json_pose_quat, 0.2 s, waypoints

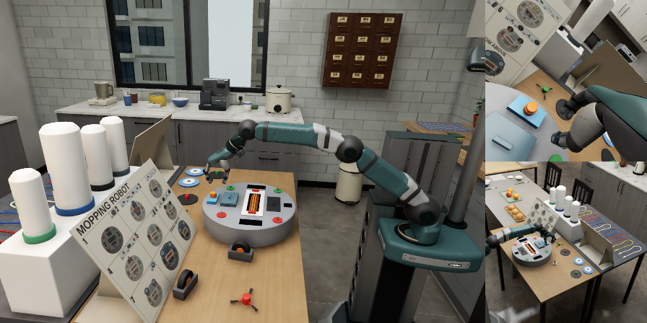R 77 -745 990, 0 0 -100, 0 -100 0, 38, tips 15 21 124, 24 73 126, 7 74 125. Base. Camera 1104 -439 1495, -91 -18 -37, -21 98 2
{"arm": {"position": [0.077, -0.745, 0.990], "rotation": [0.000, 1.000, 0.000, 0.001], "gripper": 0.038, "thumb": [0.015, 0.021, 0.124], "index": [0.024, 0.073, 0.126], "middle": [0.007, 0.074, 0.125]}, "base": [0.000, 0.000, 0.000]}

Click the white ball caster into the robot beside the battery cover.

{"arm": {"position": [0.023, -0.743, 0.985], "rotation": [0.000, 0.999, -0.035, 0.001], "gripper": 0.042, "thumb": [0.015, 0.018, 0.124], "index": [0.024, 0.075, 0.125], "middle": [0.006, 0.076, 0.125]}}
